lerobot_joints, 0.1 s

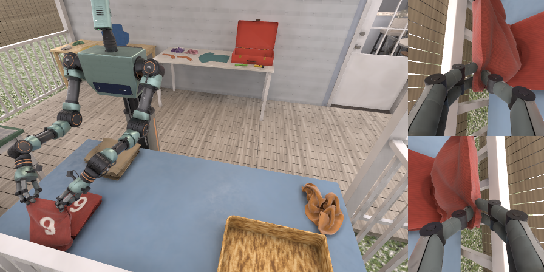R joints 33 -3 68 33 -61 -18, 728 -89 982, 60 53 -60, 71 0 70, 1, tips 0 -9 145, 12 7 147, -12 10 147. L joints 33 -7 68 29 -60 -17, 727 58 980, 60 -53 -60, -71 0 -71, 2, tips 0 13 146, 12 -6 147, -12 -7 147. Torso joints 797. Base. Camera 1151 743 1761, -79 -16 -59, -21 98 1
{"right_j1.pos": 32.9, "right_j2.pos": -3.1, "right_j3.pos": 68.2, "right_j4.pos": 33.4, "right_j5.pos": -61.0, "right_j6.pos": -18.4, "right_grip.pos": 0, "right_thumb_x.pos": 0.0, "right_thumb_y.pos": -9.5, "right_thumb_z.pos": 145.3, "right_index_x.pos": 11.5, "right_index_y.pos": 6.5, "right_index_z.pos": 147.2, "right_middle_x.pos": -11.5, "right_middle_y.pos": 9.7, "right_middle_z.pos": 146.9, "left_j1.pos": 32.8, "left_j2.pos": -6.9, "left_j3.pos": 67.6, "left_j4.pos": 29.4, "left_j5.pos": -59.7, "left_j6.pos": -17.5, "left_grip.pos": 2, "left_thumb_x.pos": 0.0, "left_thumb_y.pos": 13.0, "left_thumb_z.pos": 145.5, "left_index_x.pos": 11.5, "left_index_y.pos": -5.6, "left_index_z.pos": 147.1, "left_middle_x.pos": -11.5, "left_middle_y.pos": -6.6, "left_middle_z.pos": 147.3, "t1.pos": 796.8, "forward.pos": 0.0, "left.pos": 0.0, "turn_left.pos": 0.0}

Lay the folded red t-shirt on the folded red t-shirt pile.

{"right_j1.pos": 29.1, "right_j2.pos": -3.2, "right_j3.pos": 71.7, "right_j4.pos": 33.9, "right_j5.pos": -60.8, "right_j6.pos": -19.5, "right_grip.pos": 0, "right_thumb_x.pos": 0.0, "right_thumb_y.pos": 23.6, "right_thumb_z.pos": 123.4, "right_index_x.pos": 11.5, "right_index_y.pos": -20.3, "right_index_z.pos": 131.6, "right_middle_x.pos": -11.5, "right_middle_y.pos": -17.1, "right_middle_z.pos": 132.2, "left_j1.pos": 29.2, "left_j2.pos": -6.7, "left_j3.pos": 70.9, "left_j4.pos": 30.5, "left_j5.pos": -59.6, "left_j6.pos": -18.6, "left_grip.pos": 0, "left_thumb_x.pos": 0.0, "left_thumb_y.pos": -4.5, "left_thumb_z.pos": 137.5, "left_index_x.pos": 11.5, "left_index_y.pos": 8.2, "left_index_z.pos": 140.9, "left_middle_x.pos": -11.5, "left_middle_y.pos": 8.0, "left_middle_z.pos": 140.1, "t1.pos": 796.9, "forward.pos": -0.1, "left.pos": 0.1, "turn_left.pos": 0.0}
